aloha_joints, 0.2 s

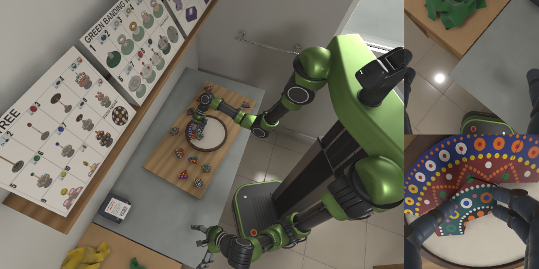R joints 40 8 91 39 -90 103, 467 -452 55, -1 0 -100, -77 -64 1, 42, tips 0 -28 145, 12 31 147, -12 31 147. L joints 15 12 125 48 -105 92, 575 259 316, 57 4 -82, 7 -100 0, 126, tips 0 75 145, 12 -74 147, -12 -74 147. Torso joints 692. Base. Camera 579 374 1357, -8 -51 -86, -99 15 0
[0.270, 0.204, 2.188, 0.833, -1.827, 1.611, 1.00, 0.000, 0.075, 0.145, 0.012, -0.074, 0.147, -0.012, -0.074, 0.147, 0.692, 0.134, 1.582, 0.679, -1.570, 1.802, 0.33, 0.000, -0.028, 0.145, 0.012, 0.031, 0.147, -0.012, 0.031, 0.147, 0.692, 0.000, 0.000, 0.000]

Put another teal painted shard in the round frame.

[0.270, 0.205, 2.188, 0.833, -1.827, 1.612, 1.00, 0.000, 0.075, 0.145, 0.012, -0.074, 0.147, -0.012, -0.074, 0.147, 0.691, 0.134, 1.609, 0.679, -1.590, 1.820, 0.42, 0.000, -0.038, 0.145, 0.012, 0.036, 0.147, -0.012, 0.036, 0.147, 0.692, 0.000, 0.000, 0.000]
